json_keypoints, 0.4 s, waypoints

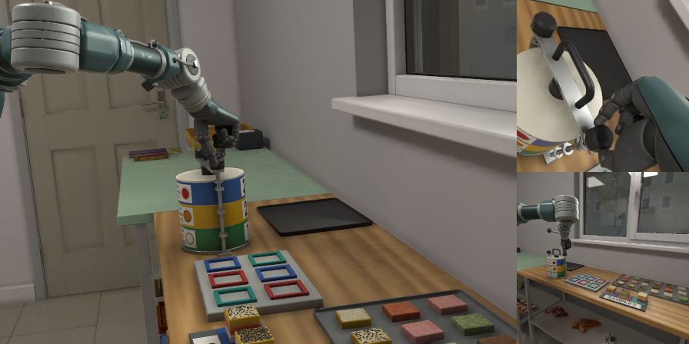R 375 -413 1048, 0 1 -100, 100 4 0, 9, tips -1 29 122, 20 62 124, 6 45 70, -10 41 62, -21 40 56. Base. Camera -595 -1381 1272, 74 65 -18, 65 -76 -7
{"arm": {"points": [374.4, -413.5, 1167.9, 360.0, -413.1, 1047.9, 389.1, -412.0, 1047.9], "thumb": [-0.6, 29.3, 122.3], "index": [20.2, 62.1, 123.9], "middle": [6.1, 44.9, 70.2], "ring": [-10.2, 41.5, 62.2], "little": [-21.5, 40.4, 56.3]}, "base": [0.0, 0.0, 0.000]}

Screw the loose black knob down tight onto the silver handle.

{"arm": {"points": [374.5, -416.7, 1169.3, 358.0, -417.0, 1049.3, 391.2, -416.2, 1049.3], "thumb": [16.6, 24.8, 123.8], "index": [14.6, 69.4, 124.8], "middle": [6.0, 44.9, 70.3], "ring": [-10.3, 41.4, 62.3], "little": [-21.1, 40.5, 56.4]}}
